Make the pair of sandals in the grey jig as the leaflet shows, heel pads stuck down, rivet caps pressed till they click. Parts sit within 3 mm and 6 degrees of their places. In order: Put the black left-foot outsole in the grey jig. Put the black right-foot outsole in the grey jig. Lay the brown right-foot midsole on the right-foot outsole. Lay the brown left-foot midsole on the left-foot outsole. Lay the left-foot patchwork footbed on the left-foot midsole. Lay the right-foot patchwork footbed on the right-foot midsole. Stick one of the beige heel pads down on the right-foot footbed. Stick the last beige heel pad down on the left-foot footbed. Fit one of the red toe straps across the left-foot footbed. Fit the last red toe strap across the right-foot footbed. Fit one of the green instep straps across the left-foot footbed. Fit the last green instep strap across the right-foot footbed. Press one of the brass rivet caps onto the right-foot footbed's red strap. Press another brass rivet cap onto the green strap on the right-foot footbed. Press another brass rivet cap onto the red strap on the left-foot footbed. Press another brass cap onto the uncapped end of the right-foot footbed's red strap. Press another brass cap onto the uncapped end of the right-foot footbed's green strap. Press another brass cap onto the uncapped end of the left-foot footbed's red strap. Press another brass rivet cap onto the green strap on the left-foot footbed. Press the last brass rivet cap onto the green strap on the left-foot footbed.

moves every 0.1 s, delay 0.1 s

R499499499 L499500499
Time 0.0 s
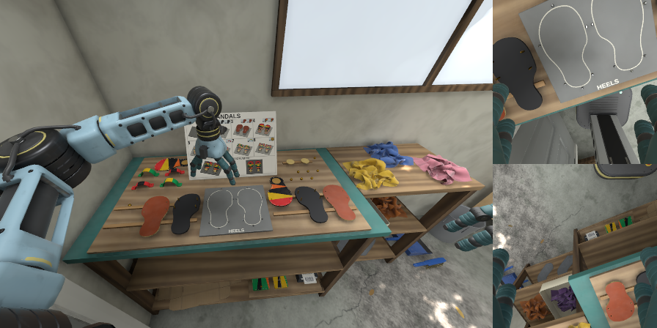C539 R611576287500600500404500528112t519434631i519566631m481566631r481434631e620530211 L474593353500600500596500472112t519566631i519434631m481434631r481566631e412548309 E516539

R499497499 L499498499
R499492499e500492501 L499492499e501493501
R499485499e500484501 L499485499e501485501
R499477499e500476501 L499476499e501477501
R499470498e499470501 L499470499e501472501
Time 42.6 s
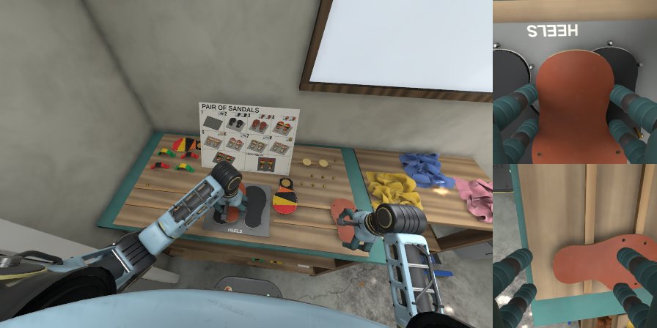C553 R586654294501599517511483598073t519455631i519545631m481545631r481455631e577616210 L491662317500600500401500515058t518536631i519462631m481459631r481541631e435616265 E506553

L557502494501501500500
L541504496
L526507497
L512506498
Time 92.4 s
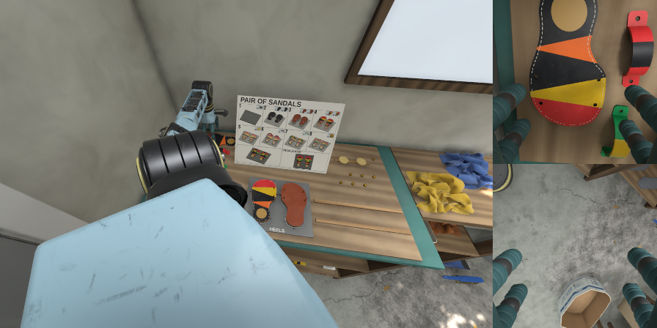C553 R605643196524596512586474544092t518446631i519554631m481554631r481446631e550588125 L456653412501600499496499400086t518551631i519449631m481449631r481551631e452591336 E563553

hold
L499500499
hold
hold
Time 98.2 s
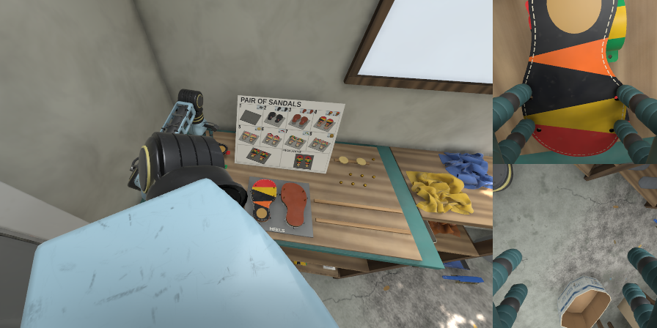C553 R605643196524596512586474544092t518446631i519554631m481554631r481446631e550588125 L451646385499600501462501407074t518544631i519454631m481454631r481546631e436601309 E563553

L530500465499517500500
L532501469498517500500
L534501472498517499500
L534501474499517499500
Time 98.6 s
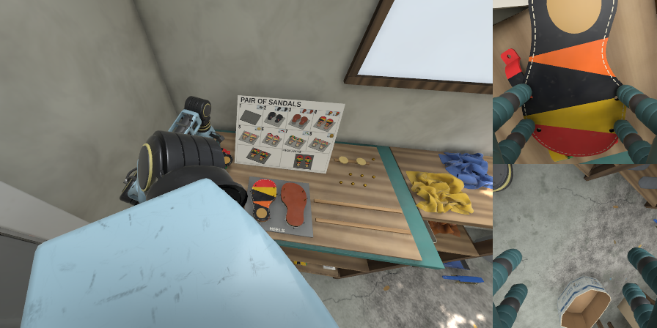C553 R605643196524596512586473544092t518446631i519554631m481554631r481446631e550588125 L461646374499600501446500416074t518544631i519454631m481454631r481546631e434603303 E563553

L535500476499517499500
L535500478499517499500
L535500479499517499500
L535500480500517500500e500499503
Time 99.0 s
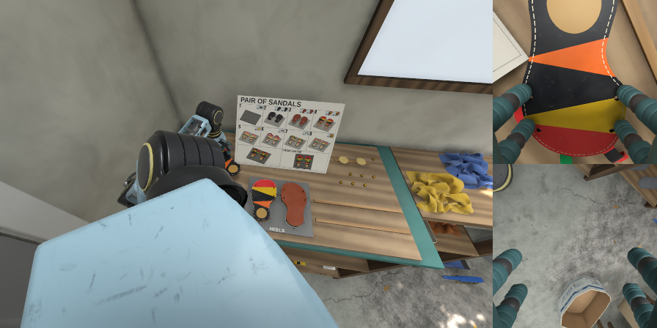C553 R605643196524596512586473544092t518446631i519554631m481554631r481446631e550588125 L472647367499600501432500427074t518544631i519454631m481454631r481546631e435604302 E563553

L535500481500517500500e501499506
L536500481500516500500
L536500482499516499500
L536500482499517499500
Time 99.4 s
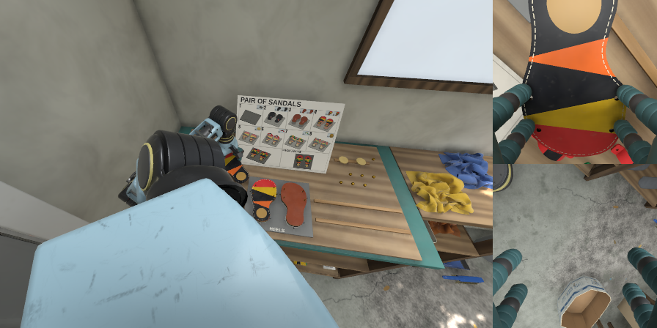C553 R605643196524596512586473544092t518446631i519554631m481554631r481446631e550588125 L483647361498600501419499441074t518544631i519454631m481454631r481546631e435604304 E563553

L536500482499517499500
L537499482500517499500e506498516
L537499483500517499500e504493523
L538499483500516499500e506492525
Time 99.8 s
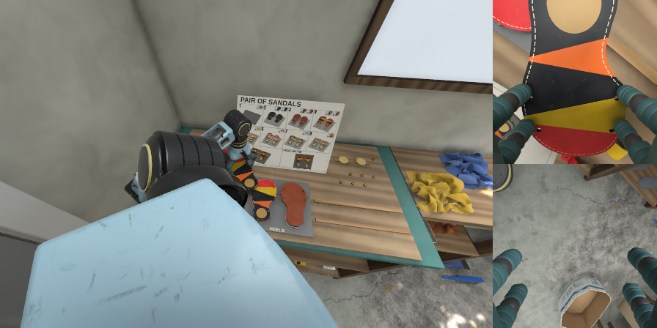C553 R605643196524596512586474544092t518446631i519554631m481554631r481446631e550588125 L495647356499600501410499457074t518544631i519454631m481454631r481546631e437603309 E563553

L538500482499516499500
L539500482499516499500
L540500481499517499500
L541499481500517499500
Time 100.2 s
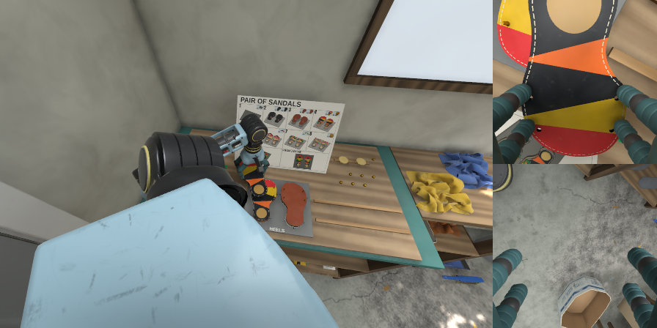C553 R605643196524596512586473544092t518446631i519554631m481554631r481446631e550588125 L507647350499600501403499474074t518544631i519454631m481454631r481546631e441602316 E563553

L542499480500517499500
L543499479500516499500
L543499479500515499500
L543500478500514499500
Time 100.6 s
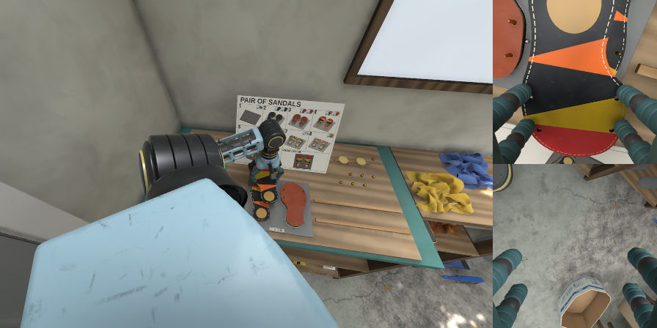C553 R605643196524596512586474544092t518446631i519554631m481554631r481446631e550588125 L521647344499600501400499492074t518544631i519454631m481454631r481546631e450604322 E563553

L543500478500513499500
L542501477499512499500
L542502477499511499500
L540506477500508499500
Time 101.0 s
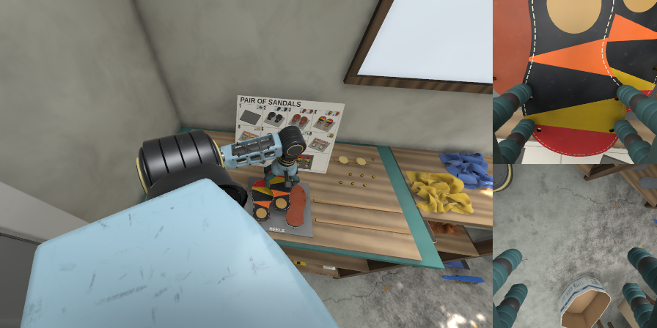C553 R604643196524596512586474544092t518446631i519554631m481554631r481446631e550588125 L533647338499600501400499505074t518544631i519454631m481454631r481546631e459606325 E563553

L536510478500505499500
L526514483500503499500
L516516489
L507512494
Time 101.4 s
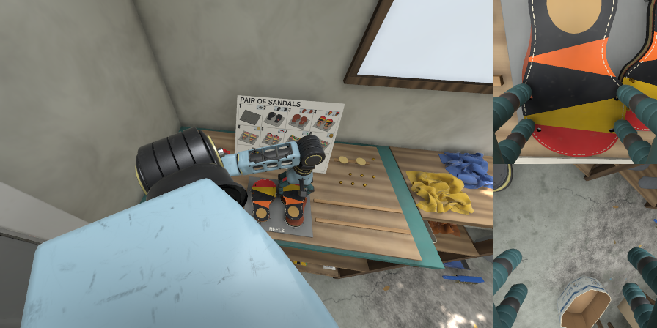C553 R604643196524596512586474544092t518446631i519554631m481554631r481446631e549588125 L545651331499600501401499512074t518544631i519454631m481454631r481546631e470609324 E563553

hold
hold
hold
L499500500
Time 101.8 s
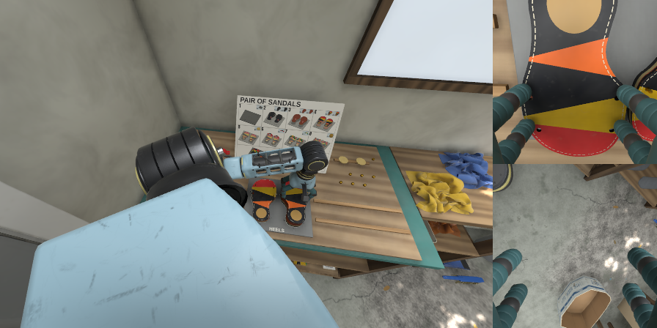C553 R604643196524596512586474544092t518446631i519554631m481554631r481446631e549588125 L546654330500600501401500513074t518544631i519454631m481454631r481546631e471609323 E563553

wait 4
L498500501
hold
hold
hold
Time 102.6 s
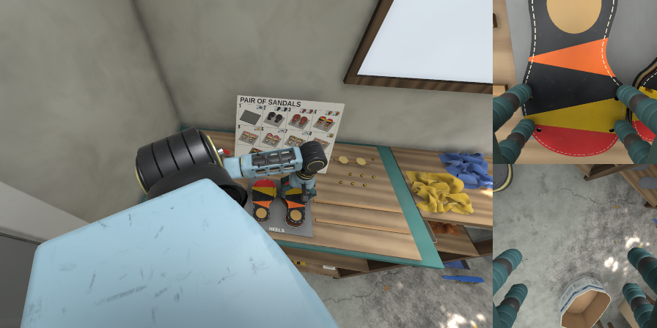C553 R604643196524596512586474544092t518446631i519554631m481554631r481446631e549588125 L546654330500600501401500513074t518544631i519454631m481454631r481546631e471609323 E563553

L499504499
L500508499
L500511499
L499511500
L499511500
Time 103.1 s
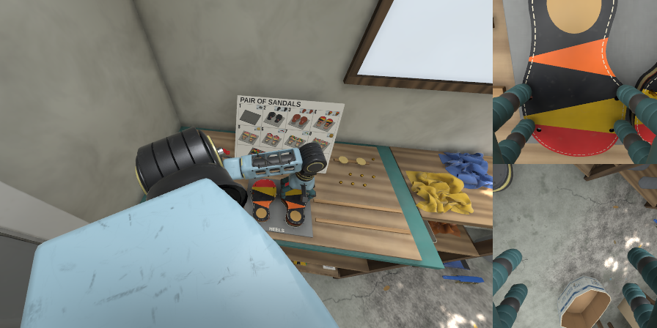C553 R604643196524596512586474544092t518446631i519554631m481554631r481446631e549588125 L546656330500600501401500513074t518544631i519454631m481454631r481546631e471610323 E563553

L499510500
L499507500
hold
hold
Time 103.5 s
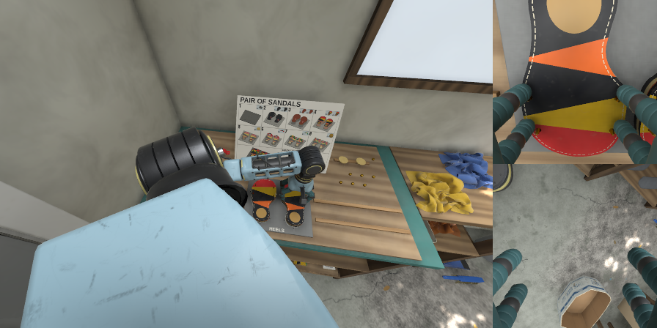C553 R604643196524596512586474544092t518446631i519554631m481554631r481446631e550588125 L546659330500600501401500513074t518544631i519454631m481454631r481546631e471610322 E563553

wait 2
Lt500467494i500549487m500549487r500451487
Lt500483500i500528498m500528498r500471498
Lt500503501i500502501m500502501r500498501
Lt500510500i500492500m500492500r500508500
Lt500511500i500490500m500491500r500510500
Lt500511499i500489499m500490499r500510499
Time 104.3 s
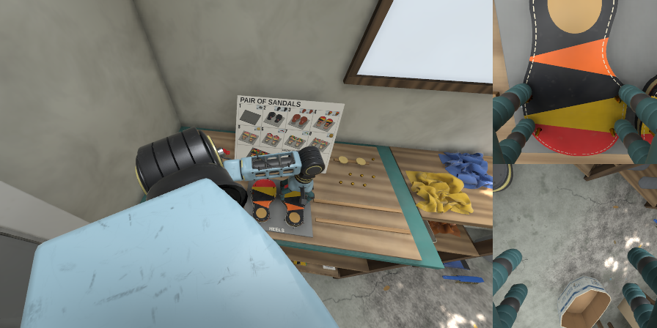C553 R604643196524596512586474544092t518446631i519554631m481554631r481446631e550588125 L546659330500600501401500513081t518549631i519452631m481452631r481548631e471610322 E563553

Lt500504500i500491499m500492499r500508499
Lt500499500i500496500r500503499
L499498500t500498500i500501500m500501500r500499500
L499494499
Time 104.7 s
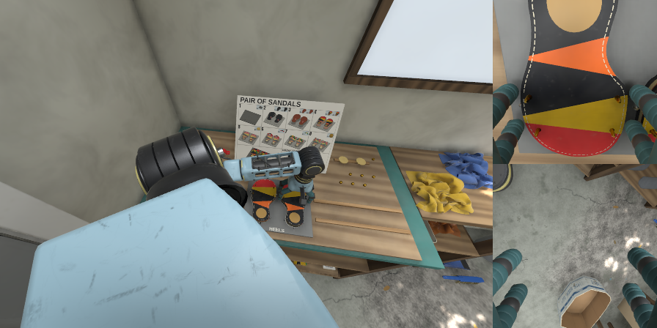C553 R604643196524596512586474544092t518446631i519554631m481554631r481446631e549588125 L546659330500600501401500513096t518554631i519443631m481443631r481556631e470610322 E563553

L499487500i500503500
L499478500
L499470500r500499500
L499463500
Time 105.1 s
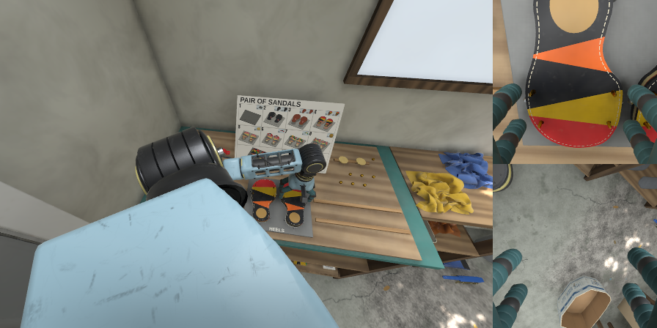C553 R604643196524596512586474544092t518446631i519554631m481554631r481446631e550588125 L546655330500600501401500513093t518554631i519446631m481445631r481555631e471610323 E563553

L499464500e506493511
L499471500e505492513
L499481500e503493511
hold
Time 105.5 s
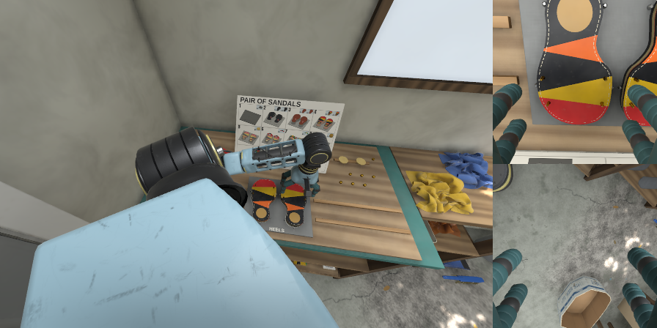C553 R604643196524596512586474544092t518446631i519554631m481554631r481446631e550588125 L546644330500600501401500513092t518554631i519446631m481445631r481554631e472607327 E563553

hold
hold
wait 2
R499497500 L499497500
R499491500e500491500 L499491500e501491500
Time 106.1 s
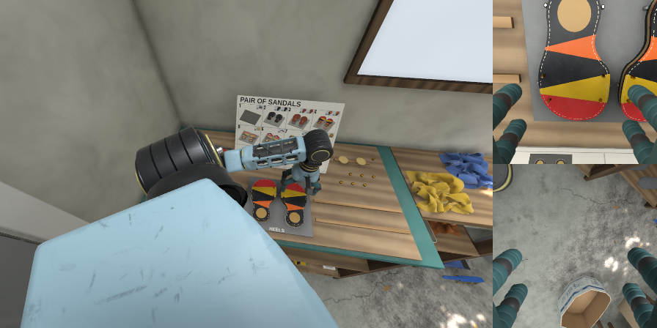C553 R604643196524596512586474544092t518446631i519554631m481554631r481446631e550588125 L546643330500600501401500513092t518554631i519446631m481445631r481554631e472606327 E563553

R499482500e500482500 L499482500e500482500
R499476500e500476500 L499476500e500475500
R499476499e500476500 L499477499e500475500
R499483499e500482500 L499483499e500482500
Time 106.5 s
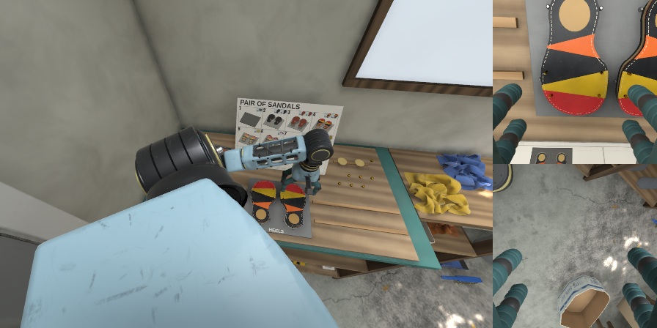C553 R604643196524596512586473544092t518446631i519554631m481554631r481446631e549587125 L546642330500600501401500513092t518554631i519446631m481445631r481554631e472605327 E563553

hold
R499496500 L499496500
hold
hold
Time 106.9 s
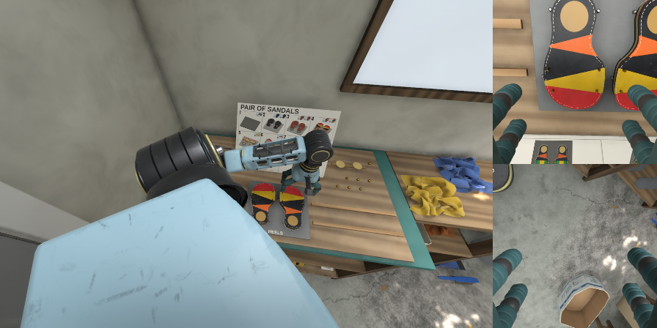C553 R604643196524596512586474544092t518446631i519554631m481554631r481446631e550588125 L546643330500600501401500513092t518554631i519446631m481445631r481554631e472606327 E563553

hold
L498497493500496499500e498498502
L497495485500491497500e494497504
L496495471500483495500e489496503
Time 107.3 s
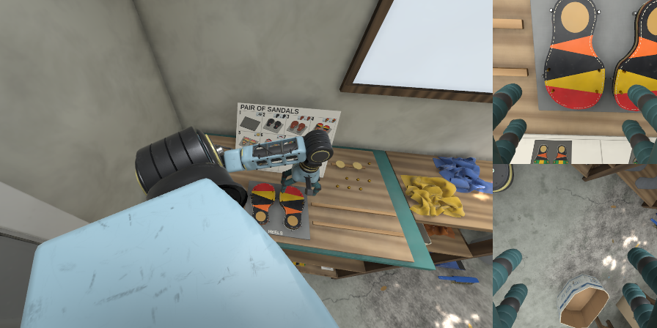C553 R604643196524596512586474544092t518446631i519554631m481554631r481446631e550588125 L546643329500600501401500511092t518554631i519446631m481445631r481554631e472606327 E563553

L494496458500476492500e486497501
L492500446500469491500e485503493
L491506439500465489500e485512481
L492516443500467490500
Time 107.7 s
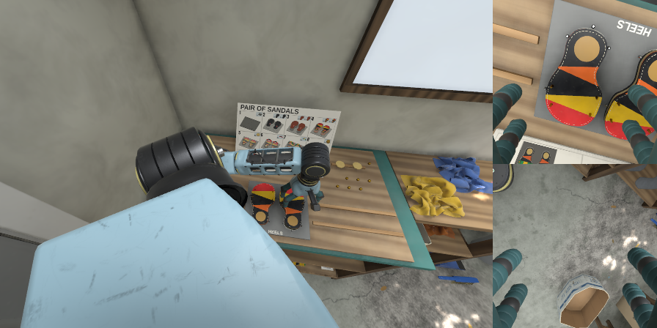C553 R604643196524596512586474544092t518446631i519554631m481554631r481446631e550588125 L545642313509599504403510479092t518554631i519446631m481445631r481554631e467607326 E563553

L494524453501473492500
L496525470501483495500
L497522483500491497500
L498515493500496498500
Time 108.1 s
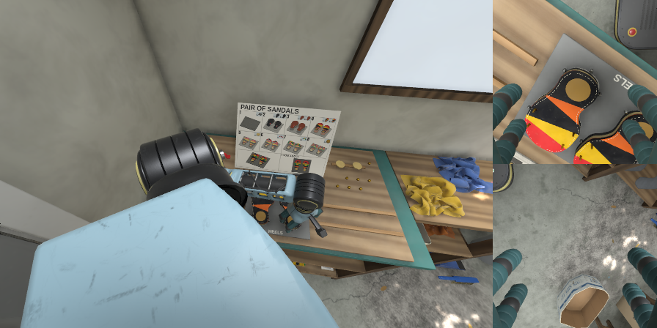C553 R604643196524596512586474544092t518446631i519554631m481554631r481446631e550588125 L544650302515599508411517457092t518554631i519446631m481445631r481554631e464611319 E563553

hold
hold
hold
hold
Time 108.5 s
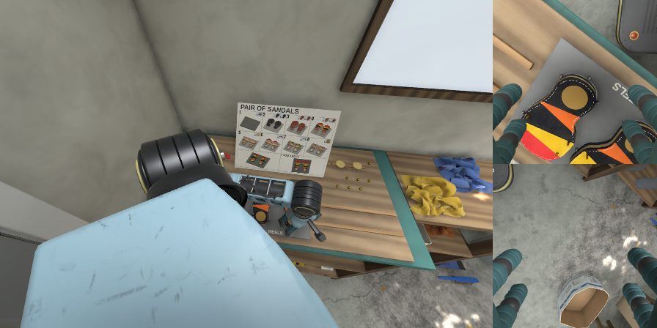C553 R604643196524596512586474544092t518446631i519554631m481554631r481446631e550588125 L544652301516598508412518456092t518554631i519446631m481445631r481554631e463611318 E563553

hold
Rt500498500i500502500m500502500r500498500
Rt500495501i500506501m500506501r500494501
Rt500491500i500509500m500510500r500491500
Rt500491500i500510500m500510500r500490500
hold
Rt500497500
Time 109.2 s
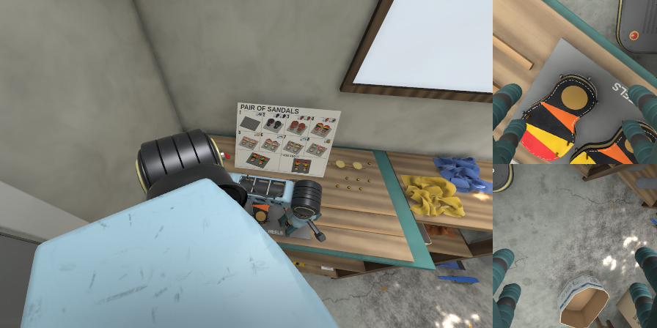C553 R604643196524596512586474544112t518436631i519564631m481564631r481436631e550588125 L544652301516598508412518456092t518554631i519446631m481445631r481554631e463611318 E563553

Rr500499500
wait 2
B500499503
B500497508
B501494514
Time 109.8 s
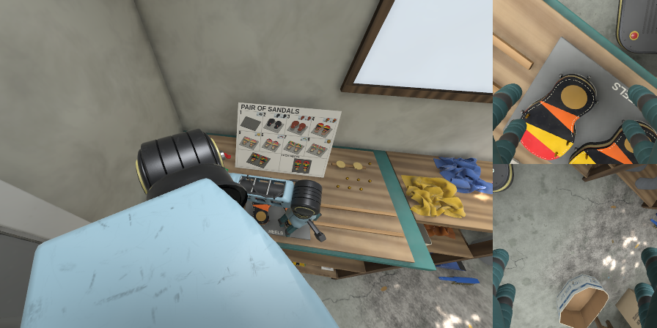C553 R605643196524596512586474544112t518434631i519566631m481566631r481434631e550588125 L544652301516598508412518456092t518554631i519446631m481445631r481554631e463611318 E563553

B501492521
B501489527
B501487533
B502485539
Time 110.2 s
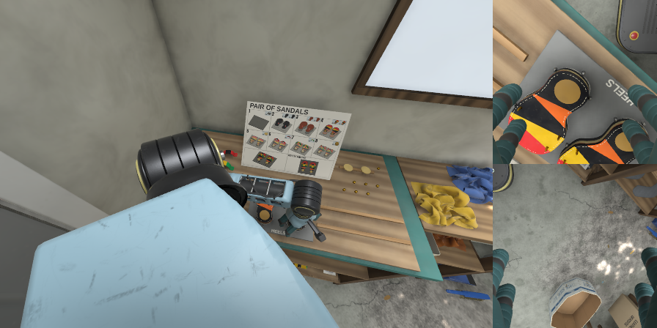C553 R605643196524596512586474544112t518434631i519566631m481566631r481434631e550588125 L544652301516598508412518456092t518554631i519446631m481445631r481554631e463611318 E563553

B502483544
B502480549
B503479554
B503477559
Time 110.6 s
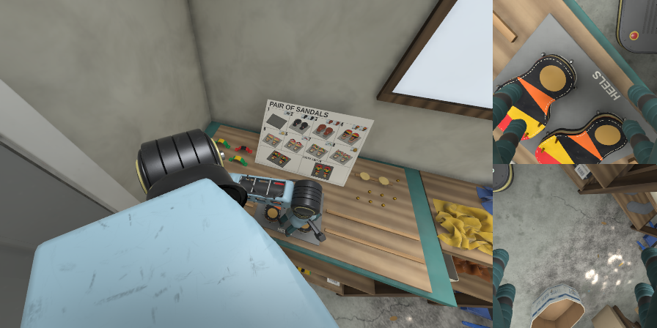C553 R605643196524596512586474544112t518434631i519566631m481566631r481434631e547588125 L544652301516598508412518456092t518554631i519446631m481445631r481554631e464611319 E563553

B503475563
B504474567
B505473571
B504471574
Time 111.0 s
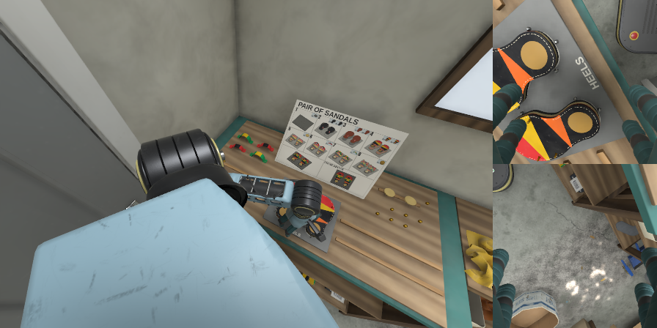C553 R605643196524596512586473544112t518434631i519566631m481566631r481434631e550588125 L544651301516598508412518456092t518554631i519446631m481445631r481554631e463611318 E563553

B504470577
B505469579
B505468581
B505468582
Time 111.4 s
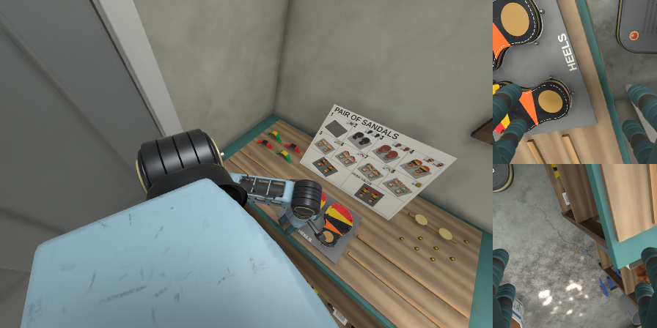C553 R605643196524596512586474544112t518434631i519566631m481566631r481434631e550588125 L544651301516598508412518456092t518554631i519446631m481445631r481554631e463611318 E563553

B505467584
B505467584
B505467584
B506467584
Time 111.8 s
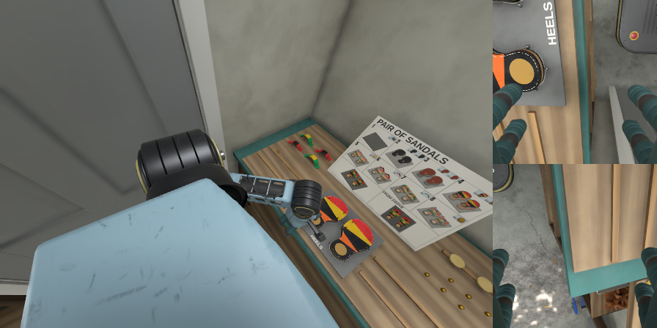C553 R605643196524596512586474544112t518434631i519566631m481566631r481434631e546588125 L544652301516598508412518456092t518554631i519446631m481445631r481554631e465611321 E563553

B505467584
B505468583
B505469581
B505470578
